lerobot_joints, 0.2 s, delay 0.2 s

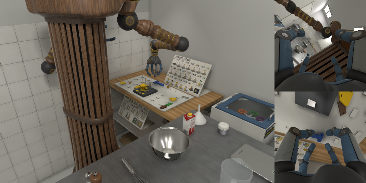R joints 42 65 -103 97 64 -81 17, 638 -146 988, -2 0 -100, 73 69 -1, 59, tips 0 -39 179, 39 0 179, 0 40 179, -40 0 179. L joints -48 -36 51 141 136 -82 130, 258 93 1388, -25 -92 30, 38 19 90, 138, tips 0 79 179, 78 0 179, 0 -79 179, -78 0 179. Torso joints 573. Base. Camera -1034 -995 1714, 76 48 -44, 52 -85 -2
{"right_j1.pos": 41.8, "right_j2.pos": 65.4, "right_j3.pos": -103.4, "right_j4.pos": 97.0, "right_j5.pos": 64.3, "right_j6.pos": -81.3, "right_j7.pos": 16.7, "right_grip.pos": 30, "right_thumb_x.pos": 0.0, "right_thumb_y.pos": -39.4, "right_thumb_z.pos": 179.2, "right_index_x.pos": 39.3, "right_index_y.pos": 0.4, "right_index_z.pos": 178.7, "right_middle_x.pos": -0.1, "right_middle_y.pos": 39.5, "right_middle_z.pos": 178.6, "right_ring_x.pos": -39.6, "right_ring_y.pos": 0.0, "right_ring_z.pos": 178.7, "left_j1.pos": -48.4, "left_j2.pos": -36.4, "left_j3.pos": 50.8, "left_j4.pos": 141.2, "left_j5.pos": 135.7, "left_j6.pos": -82.0, "left_j7.pos": 130.3, "left_grip.pos": 71, "left_thumb_x.pos": 0.0, "left_thumb_y.pos": 78.9, "left_thumb_z.pos": 179.0, "left_index_x.pos": 78.2, "left_index_y.pos": 0.0, "left_index_z.pos": 178.7, "left_middle_x.pos": 0.0, "left_middle_y.pos": -78.6, "left_middle_z.pos": 178.9, "left_ring_x.pos": -78.2, "left_ring_y.pos": 0.0, "left_ring_z.pos": 178.7, "t1.pos": 572.7, "forward.pos": 0.0, "left.pos": 0.0, "turn_left.pos": 0.0}

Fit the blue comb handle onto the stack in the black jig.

{"right_j1.pos": 37.2, "right_j2.pos": 60.9, "right_j3.pos": -100.7, "right_j4.pos": 84.1, "right_j5.pos": 61.4, "right_j6.pos": -77.9, "right_j7.pos": 27.4, "right_grip.pos": 30, "right_thumb_x.pos": 0.0, "right_thumb_y.pos": -39.9, "right_thumb_z.pos": 179.2, "right_index_x.pos": 38.9, "right_index_y.pos": 0.4, "right_index_z.pos": 178.0, "right_middle_x.pos": -0.1, "right_middle_y.pos": 39.1, "right_middle_z.pos": 177.9, "right_ring_x.pos": -39.6, "right_ring_y.pos": 0.0, "right_ring_z.pos": 178.6, "left_j1.pos": -48.3, "left_j2.pos": -36.5, "left_j3.pos": 50.7, "left_j4.pos": 141.3, "left_j5.pos": 135.7, "left_j6.pos": -82.0, "left_j7.pos": 130.2, "left_grip.pos": 71, "left_thumb_x.pos": 0.0, "left_thumb_y.pos": 78.6, "left_thumb_z.pos": 179.0, "left_index_x.pos": 78.6, "left_index_y.pos": 0.0, "left_index_z.pos": 178.7, "left_middle_x.pos": 0.0, "left_middle_y.pos": -78.5, "left_middle_z.pos": 178.7, "left_ring_x.pos": -78.6, "left_ring_y.pos": 0.0, "left_ring_z.pos": 178.7, "t1.pos": 572.9, "forward.pos": 0.0, "left.pos": 0.1, "turn_left.pos": 0.0}
